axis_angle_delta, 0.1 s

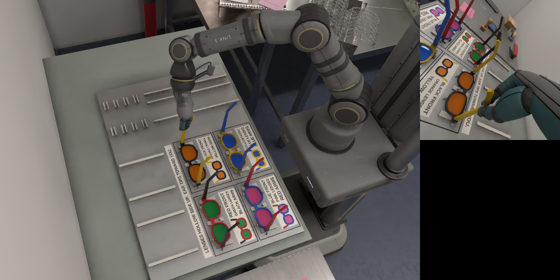R 481 -130 132, 4 -2 -100, 30 95 0, 0, tips 13 32 105, 14 47 106, 5 37 62. Base. Camera 715 460 1088, -25 -46 -85, -93 35 9

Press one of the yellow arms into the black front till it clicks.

position: 0.3 -0.1 -0.1; rotation: 0.34 0.94 0.03 2.1; gripper: 0.1; thumb: 0.2 1.9 -0.9; index: 0.3 -1.8 -0.9; middle: 0.0 0.0 -0.3
base: 0.0 0.0 0.0
